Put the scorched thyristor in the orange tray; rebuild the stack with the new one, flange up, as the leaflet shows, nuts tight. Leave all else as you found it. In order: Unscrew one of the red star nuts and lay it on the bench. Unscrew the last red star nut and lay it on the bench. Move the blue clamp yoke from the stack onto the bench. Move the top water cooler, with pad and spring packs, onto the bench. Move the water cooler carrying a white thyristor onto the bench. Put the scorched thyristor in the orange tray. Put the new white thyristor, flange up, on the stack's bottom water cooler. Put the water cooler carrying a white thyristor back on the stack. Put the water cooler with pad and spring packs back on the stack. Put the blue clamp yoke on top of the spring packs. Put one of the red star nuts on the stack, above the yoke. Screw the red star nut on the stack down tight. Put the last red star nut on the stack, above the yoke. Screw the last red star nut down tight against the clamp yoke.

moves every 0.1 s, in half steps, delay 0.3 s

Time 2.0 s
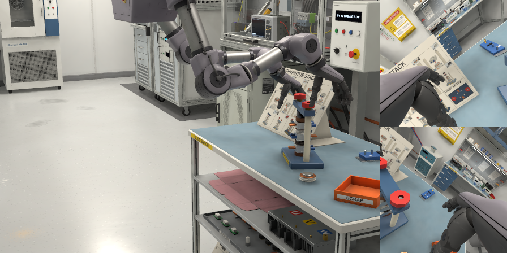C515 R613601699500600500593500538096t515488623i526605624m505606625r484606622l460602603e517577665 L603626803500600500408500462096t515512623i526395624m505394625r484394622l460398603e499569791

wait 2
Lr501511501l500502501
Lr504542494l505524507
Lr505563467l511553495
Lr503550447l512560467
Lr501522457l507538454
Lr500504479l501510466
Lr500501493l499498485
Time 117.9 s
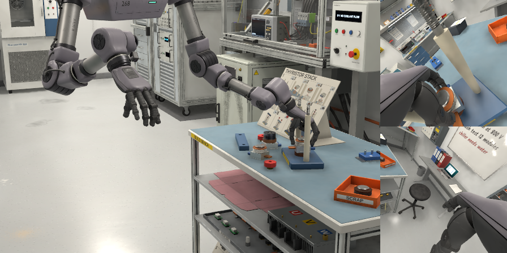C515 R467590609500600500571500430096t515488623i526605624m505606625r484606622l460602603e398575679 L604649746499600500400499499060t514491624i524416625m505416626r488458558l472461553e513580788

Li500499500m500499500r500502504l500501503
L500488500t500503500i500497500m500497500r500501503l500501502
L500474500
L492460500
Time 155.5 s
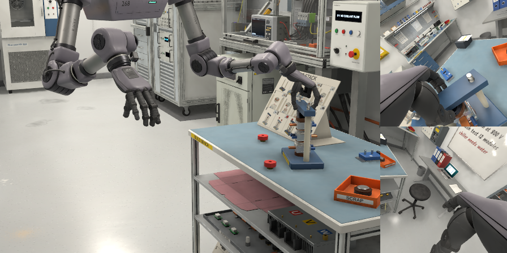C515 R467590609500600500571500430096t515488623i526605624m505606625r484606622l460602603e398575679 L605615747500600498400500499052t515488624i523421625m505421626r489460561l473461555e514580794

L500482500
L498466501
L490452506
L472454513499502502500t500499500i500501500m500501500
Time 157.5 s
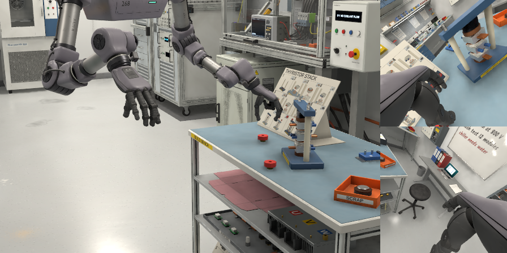C515 R467590608500600500571500430096t515488623i526605624m505606625r484606622l460602603e398575679 L577641799499600499400499507053t515487624i524419625m505419626r489460566l473462559e494563851

L495538548500502500500
L499522529
L501510513
hold
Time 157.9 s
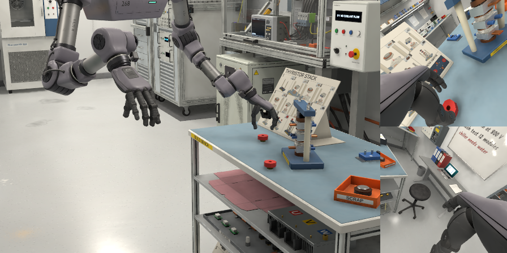C515 R467590609500600500571500430096t515488623i526605624m505606625r484606622l460602603e398575679 L576652814500600499400500509053t515487624i524419625m505419626r489460566l473462559e494560854

L501500498
hold
hold
hold
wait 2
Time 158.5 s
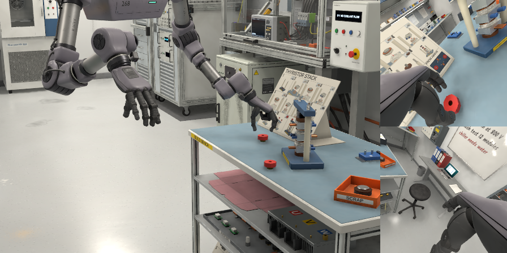C515 R467590609500600500571500430096t515488623i526605624m505606625r484606622l460602603e398575679 L576653815500600499400500509053t515487624i524419625m505419626r489460566l473462559e494560854

L498500499
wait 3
L502510501
L501520502
L502532501
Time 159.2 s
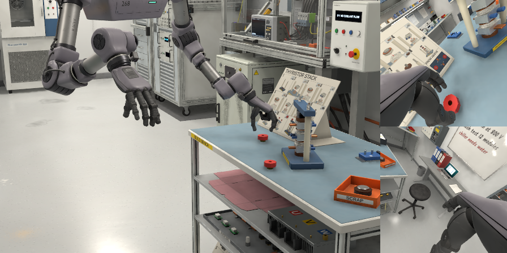C515 R467590609500600500571500430096t515488623i526605624m505606625r484606622l460602603e398575679 L576653815500600499400500509053t515487624i524419625m505419626r489460566l473462559e494560854

L501540502
L500538500
L500526500
L500512500
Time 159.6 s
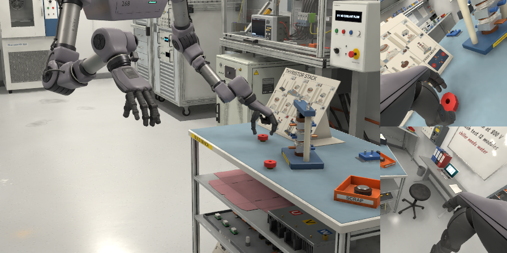C515 R467590609500600500571500430096t515488623i526605624m505606625r484606622l460602603e398575679 L576659815500600499400500509053t515487624i524419625m505419626r489460566l473462559e494563851

hold
hold
Lt500498500i500502500m500502500
Lt500495500i500505500m500505500
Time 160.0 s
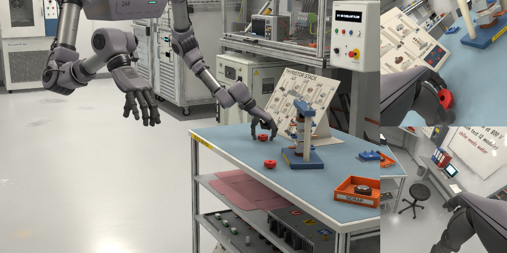C515 R467590609500600500571500430096t515488623i526605624m505606625r484606622l460602603e398575679 L576663815500600499400500509053t515487624i524419625m505419626r489460566l473462559e493567846

Lm500505500
Lt500496500i500505500m500506500
Lt500496500i500505500m500506500
Lt500496500i500505500m500506500
Lt500496500i499505500m500506500
Lt500501500i499505500m500501500
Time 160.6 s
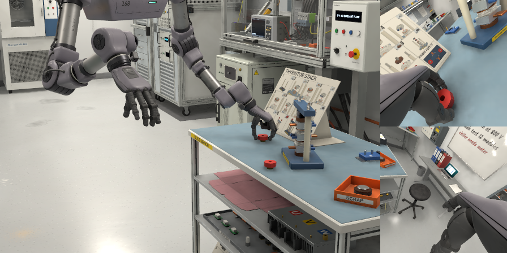C515 R467590609500600500571500430096t515488623i526605624m505606625r484606622l460602603e398575679 L576663815500600499400500509041t515482624i523426625m505426626r489460566l473462559e493566846

Li499506500m500500499
Lt500494499i500502499m500504498
Lt501485498i500504499m500508498r500500498l500500498
Li500503499m500507499r500500497
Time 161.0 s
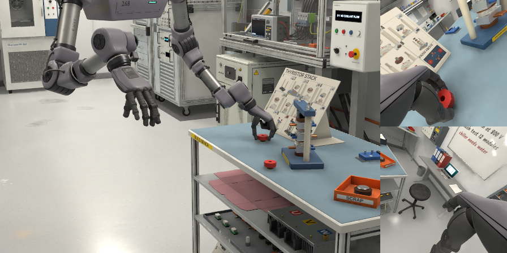C515 R467590609500600500571500430096t515488623i526605624m505606625r484606622l460602603e398575679 L576663815500600499400500509038t515483625i522431626m505428626r489460566l473462559e493566846

Lt501485497i500505499m500507498l500500497
Lt501485497i500507499m500508498r500500497
Lt501485497i499507498m500508497r500500497l500500498
Lt501484497l500500498
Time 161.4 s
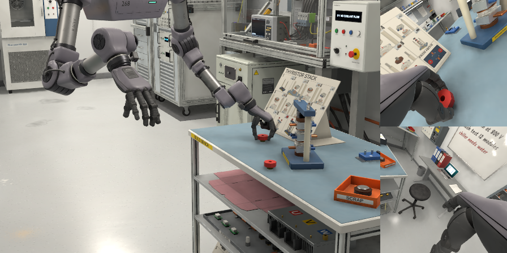C515 R467590609500600500571500430096t515488623i526605624m505606625r484606622l460602603e398575679 L576663815500600499400500509035t515480625i523430625m505430626r489460564l473462557e493566846

Lm500509497r500500497l500500498
L500498500l500499498
L500486500r500499497l500499498
L502472499l500499498
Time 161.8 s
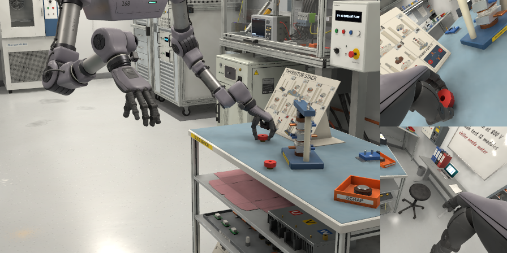C515 R467590609500600500571500430096t515488623i526605624m505606625r484606622l460602603e398575679 L576663815500600499400500509035t515480624i523430625m505430625r489460560l473462554e493566846

L509450490502494501500
L515430475502486501500t501483496i499507498r500499499l500499499
L521418458500478500500t501481496i499508498m500509497r500499499
L528416449500474500500t501479495i499509498m500510497r500499499l500499499
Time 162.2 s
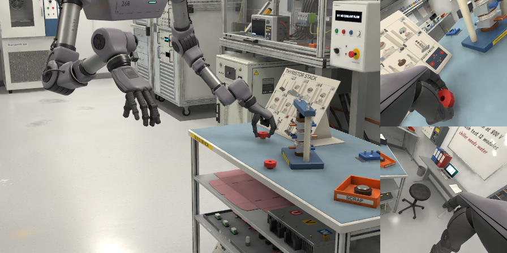C515 R467590609500600500571500430096t515488623i526605624m505606625r484606622l460602603e398575679 L577657815500600500400500507035t515480625i522431625m505430625r488459557l473461552e494564850

L532416442500470500500r500499499
L535416439500468500500m500511496
L535416439500468500500t502480495
L534416441500470500500
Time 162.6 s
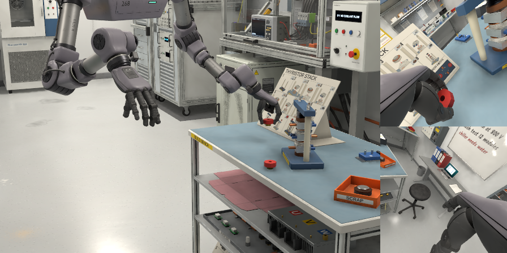C515 R467590609500600500571500430096t515488623i526605624m505606625r484606622l460602603e398575679 L582639805500600500401500488034t515479624i523430625m505430625r488457556l472460551e498562851

L534416441500470500500
L535418439500470500500
L536422435500472500500
L539426432502476501500
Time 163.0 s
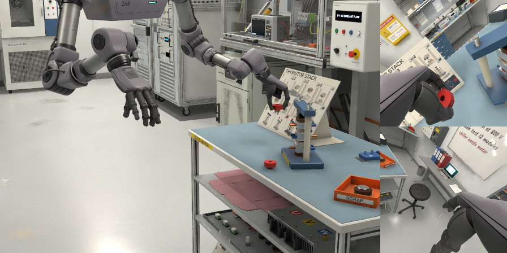C515 R467590609500600500571500430096t515488623i526605624m505606625r484606622l460602603e398575679 L588624794500600499405500469034t515479624i523430625m505430625r488457556l472460551e503567844

L542434428502482501500
L543440424500486500500
L539458432500492500500
L531476444
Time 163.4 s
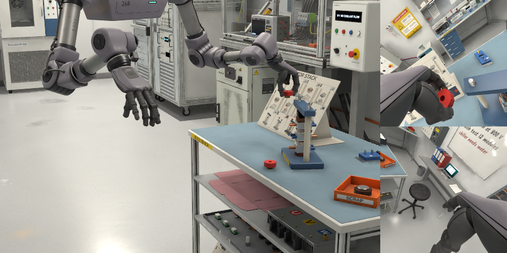C515 R467590609500600500571500430096t515488623i526605624m505606625r484606622l460602603e398575679 L597606778500600499414500450034t515479624i523430625m505430625r488457556l472460551e515576818

L520500464
L511514482500500500500
L503514495
hold
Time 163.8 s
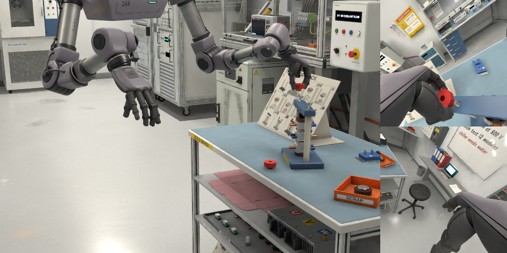C515 R467590608500600500571500430096t515488623i526605624m505606625r484606622l460602603e398575679 L604600766500600499415500447034t515479624i523430625m505430625r488457556l472460551e520578800

L500500500
hold
hold
hold
L500504500
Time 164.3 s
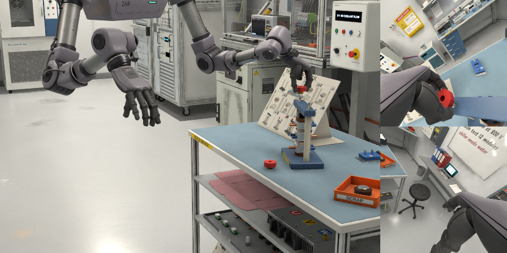C515 R467590609500600500571500430096t515488623i526605624m505606625r484606622l460602603e398575679 L604602765500600499415500447034t515479624i523430625m505430625r488457556l472460551e520578799

L499508502
L499510502
L499510502500498500500
L499510502
L499512502
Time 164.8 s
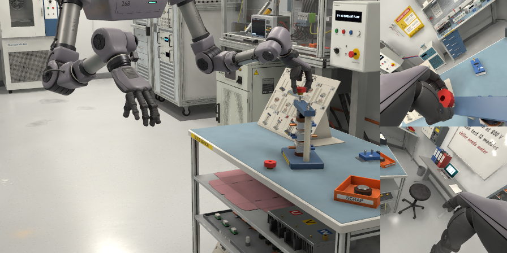C515 R467590609500600500571500430096t515488623i526605624m505606625r484606622l460602603e398575679 L604603765500600499415500447034t515479624i523430625m505430625r488457556l472460551e519578799

L500512500502500501500
L500500500500500500500
Lt503479495m500510497
hold
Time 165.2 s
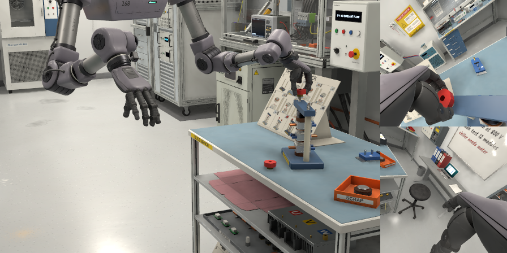C515 R467590609500600500571500430096t515488623i526605624m505606625r484606622l460602603e398575679 L604605766500600500416500446034t515480624i522431625m505430625r488457556l472460551e519578799

hold
hold
hold
L500496500502500501500
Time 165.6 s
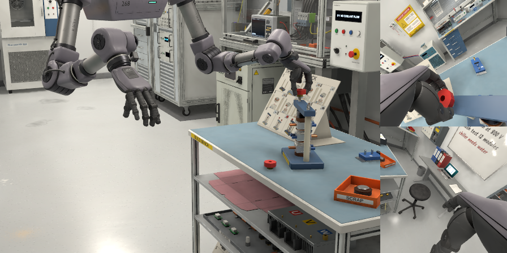C515 R467590609500600500571500430096t515488623i526605624m505606625r484606622l460602603e398575679 L604605766500600499416500446034t516480624i522431625m505430625r488457556l472460551e519578799

L500494500
L500494500
hold
hold
hold
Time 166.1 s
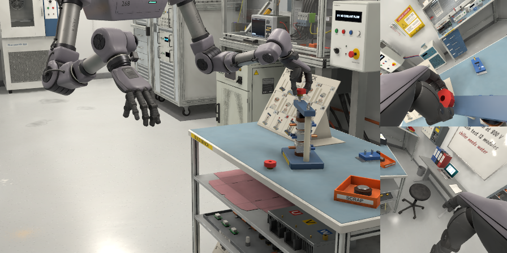C515 R467590609500600500571500430096t515488623i526605624m505606625r484606622l460602603e398575679 L604604766500600500416500446034t516480624i522431625m505430625r488457556l472460551e519578799

hold
L500502500
L500504500
L498508499
L498510501
L499510502
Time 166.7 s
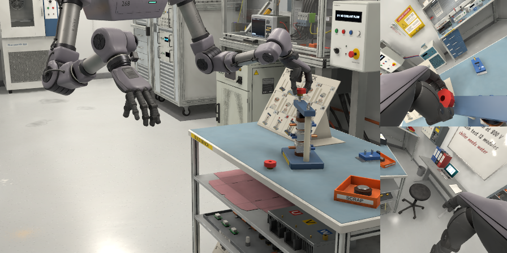C515 R467590609500600500571500430096t515488623i526605624m505606625r484606622l460602603e398575679 L604604766500600500416500446034t516480624i522431625m505430625r488457556l472460551e519578799

L499510502
L500510500
L500512500
L499510502
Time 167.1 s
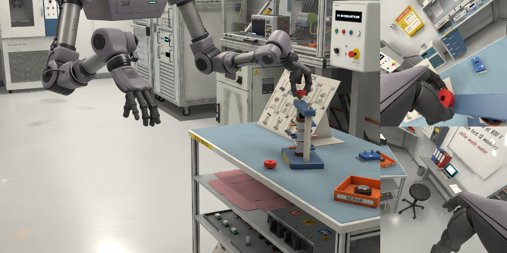C515 R467590608500600500571500430096t515488623i526605624m505606625r484606622l460602603e398575679 L604606766500600500416500446034t516480624i522431625m505431625r488457556l472460551e518578799

L500498500
L499498502t500479495
hold
hold
hold
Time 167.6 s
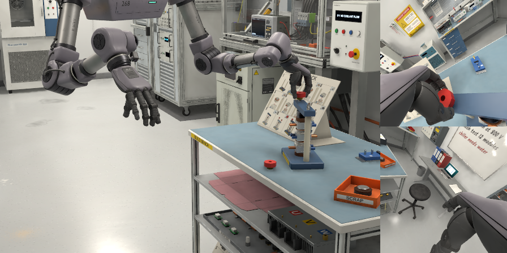C515 R467590608500600500571500430096t515488623i526605624m505606625r484606622l460602603e398575679 L604608766500600500416500446034t516480624i522431625m505431625r488457556l472460551e518578799

hold
L499500502500516500500
L499500502500534500500
L499500502500552500500
L499500502500564500500
L499500502500570500500
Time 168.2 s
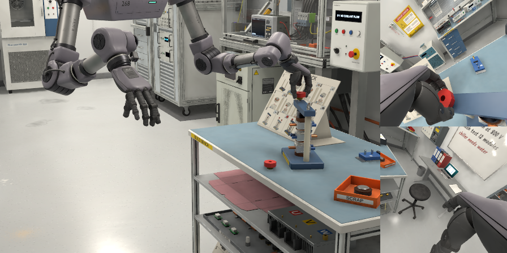C515 R467590608500600500571500430096t515488623i526605624m505606625r484606622l460602603e398575679 L604608766500600500412500453034t516480624i522431625m505431625r488457556l472460551e517578802

L499500502500570500500
L499500502500572500500
L499500504500574500500
L499500504498564499500
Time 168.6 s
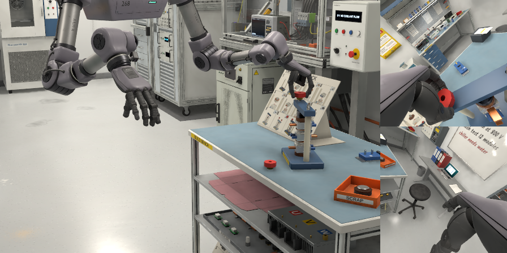C515 R467590608500600500571500430096t515488623i526605624m505606625r484606622l460602603e398575679 L604608765500600500400500496034t516480624i522431625m505431625r488457556l472460551e518575818

L499500502498548501500t499485497i500507499m500508498
L499500502499528502500t499495499i500502499m500503499
L499500502500510500500t500501500i500500499m500500499
L499500502i500500499m500499500
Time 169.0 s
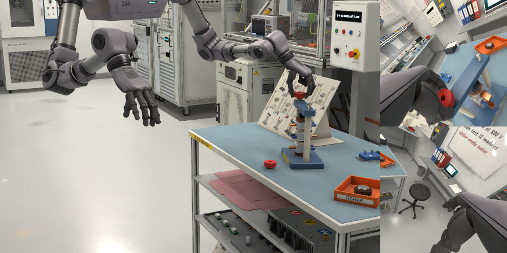C515 R467590608500600500571500430096t515488623i526605624m505606625r484606622l460602603e398575679 L604608765500600500410500543034t516479624i523430625m505431625r488457556l472460551e523566833

Lt500501500i500500501
Lt500501500i500500501m500499500
Lt500503500i500498500m500498500
Lt500506500i501492500m500492500r500501503l500501502
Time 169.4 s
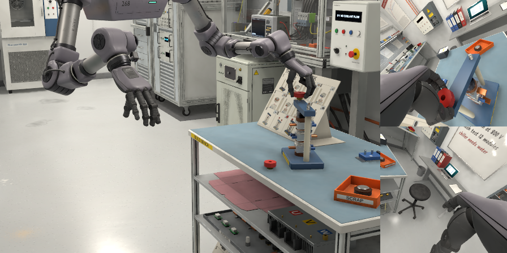C515 R467590608500600500571500430096t515488623i526605624m505606625r484606622l460602603e398575679 L604608766500600500414500550037t516481624i523428625m505429625r488457556l472460551e524565835

Lt499506500i501490499m500492500r500502506l501502505
Lt499503500i501494500r500503507l501502506
Lr500502506l500501505
Li500501500r500501504l500500504
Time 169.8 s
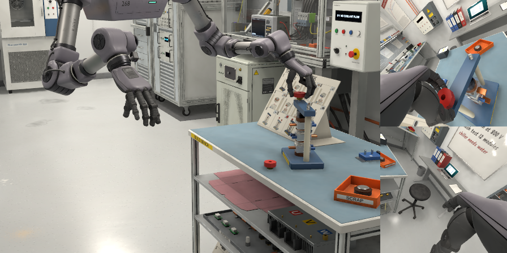C515 R467590609500600500571500430096t515488623i526605624m505606625r484606622l460602603e398575679 L604608766500600500414500550049t516486624i523421625m505422625r488458559l473461553e524565835

L506500502r500500503
L533496509500494500500
L560494514500488500500
L565494503500486500500
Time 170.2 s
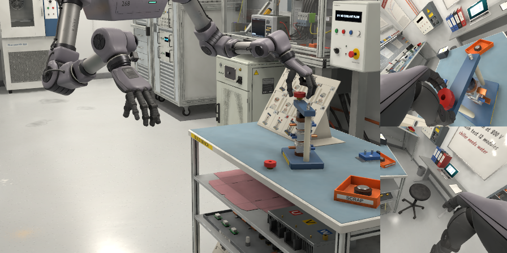C515 R467590609500600500571500430096t515488623i526605624m505606625r484606622l460602603e398575679 L604608766500600500414500550052t515487624i524420625m505420625r489460565l473462559e524565835

L554496483500486500500
L529500462500486500500t501494500
L505500450500486500500t502493500
L477500453499486498500t504495500
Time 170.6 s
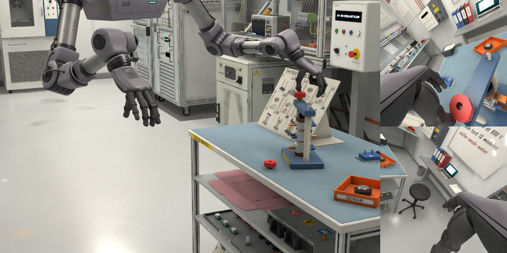C515 R467590609500600500571500430096t515488623i526605624m505606625r484606622l460602603e398575679 L616607767499600500409499542056t513491624i524420625m505420625r489460566l473462559e530565828

L457504468498484499500t505500500
L447508498500484500500t505505501
L452508525502486501500t503510501
L471508548502486501500t499513502
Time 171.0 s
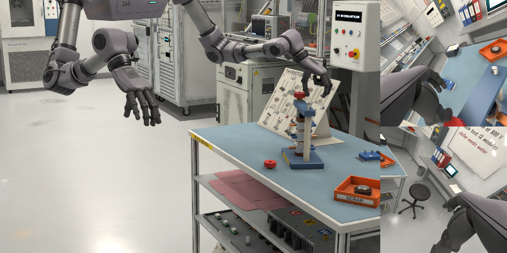C515 R467590608500600500571500430096t515488623i526605624m505606625r484606622l460602603e398575679 L614606758500600499406501533042t515477623i524420625m505420625r489460566l473462559e527572816

L491506560502488501500t494515501
L500506548502492501500t489512500
Lt487502500
Lt492497500
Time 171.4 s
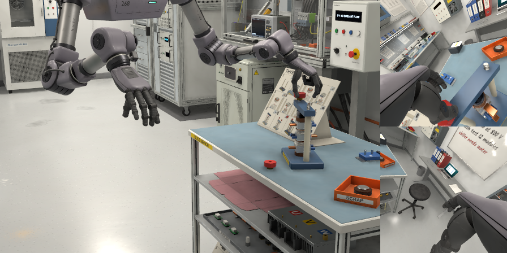C515 R466590608500600500571500430096t515488623i526605624m505606625r484606622l460602603e398575679 L607607764500600499403500523056t526491625i524420625m505420625r489460566l473462559e522571824

L501500498t498495500
Lt501494500
L511500507500498500500t502493500
L530500518500492500500t502493500
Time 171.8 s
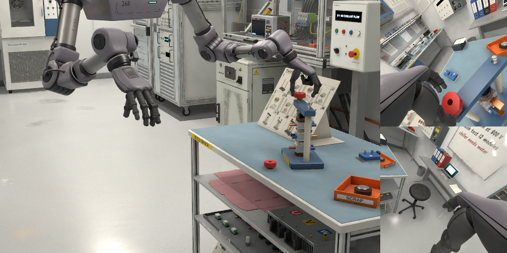C515 R467590609500600500571500430096t515488623i526605624m505606625r484606622l460602603e398575679 L608607767500600500402500522057t513492624i524420625m505420625r489460566l473462559e523570827

L546498514500486500500t502492500
L549498494500486500500t502491500
L535500470500486500500t503492500
L514500454500486500500t504493499
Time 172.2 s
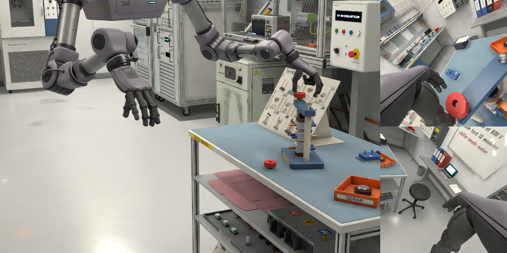C515 R467590609500600500571500430096t515488623i526605624m505606625r484606622l460602603e398575679 L613607770500600500401500517056t513490624i524420625m505420625r489460566l473462559e526568826

L490500452500484500500
L464504464500484500500t504502500
L451506489500484500500t503507501
L448506515500486500500t501510502
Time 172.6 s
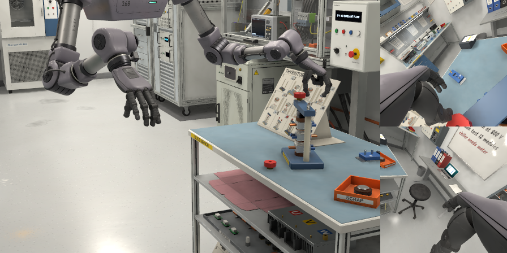C515 R467590609500600500571500430096t515488623i526605624m505606625r484606622l460602603e398575679 L617607763500600500400500507043t515478623i524420625m505420625r489460566l473462559e527572812

L461508539502486501500t497514502
L478508558502486501500t494515501
L506508564504486501500t488512500
L531504554502488501500t486501500
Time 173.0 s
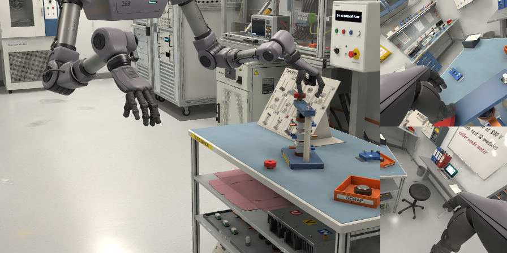C515 R467590608500600500571500430096t515488623i526605624m505606625r484606622l460602603e398575679 L609607763501600499400500496045t526480624i524420625m505420625r489460566l473462559e521575813

L548498521500488500500t491494500
L548498492500486500500t496491500
L531500469500486500500t500492500
L510500453501486498500t504491500
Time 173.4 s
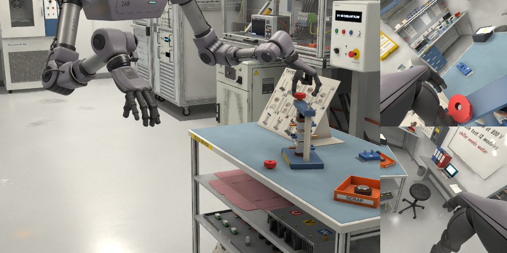C515 R467590609500600500571500430096t515488623i526605624m505606625r484606622l460602603e398575679 L613608773500600500401500486060t511495624i524420625m505420625r489460566l473462559e524572819

L486502451501484498500t507495501
L460506463500484500500t507502501
L447508488499486502500t506508501
L443510518501486502500t502514501
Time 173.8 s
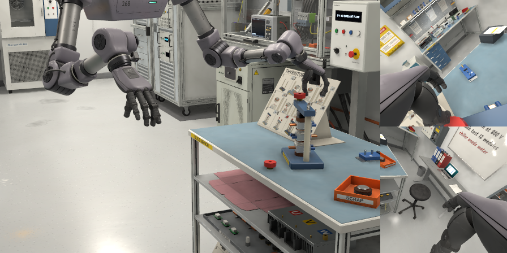C515 R467590609500600500571500430096t515488623i526605624m505606625r484606622l460602603e398575679 L617607765501600500403501476043t510477623i524420625m505420625r489460566l473462559e526574806

L457510545501484502500t497517501
L477510564502486501500t494516501
L504506565504486501500t487507500
L531500547502486501500t489496500
